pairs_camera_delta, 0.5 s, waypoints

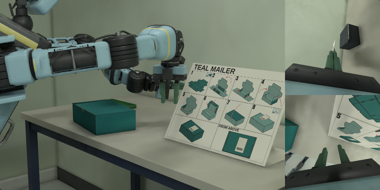R 95 17 1577, 0 98 18, 95 6 -30, 34. L 178 -35 1822, 98 9 16, -11 98 17, 0. Base. Camera 1235, -1 -98 -18

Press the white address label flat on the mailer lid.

R: position x=+0 y=+0 z=+0 rotation rx=+0.0 ry=+0.0 rz=-0.1 | L: position x=-1 y=+0 z=+0 rotation rx=+0.0 ry=+0.1 rz=+0.1 grip=-1 | base forward=-96 left=+63 turn_left=+8.0
